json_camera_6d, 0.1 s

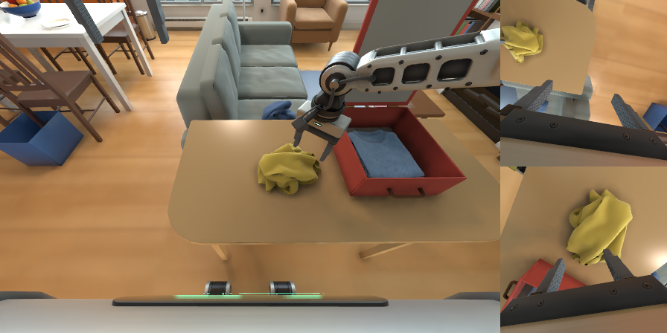R 166 -48 502, 0 59 81, -78 -51 37, 72. L -214 -234 320, 0 58 81, -100 0 0, 110. Base. Head 0 54. Camera 514, 0 -58 -81
{"right": {"position": [0.166, -0.048, 0.502], "rotation": [-0.629, 0.631, -0.455, -0.778, -0.510, 0.368], "gripper": 0.072}, "left": {"position": [-0.214, -0.234, 0.320], "rotation": [-0.001, 0.813, -0.582, -1.000, -0.001, 0.001], "gripper": 0.110}, "base": [0.000, 0.000, 0.000], "head": [0.001, 0.949]}

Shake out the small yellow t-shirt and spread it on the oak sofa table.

{"right": {"position": [0.170, -0.049, 0.510], "rotation": [-0.730, 0.554, -0.400, -0.683, -0.592, 0.427], "gripper": 0.069}, "left": {"position": [-0.215, -0.234, 0.320], "rotation": [-0.001, 0.813, -0.582, -1.000, -0.001, 0.001], "gripper": 0.110}, "base": [0.000, 0.000, 0.000], "head": [0.001, 0.949]}
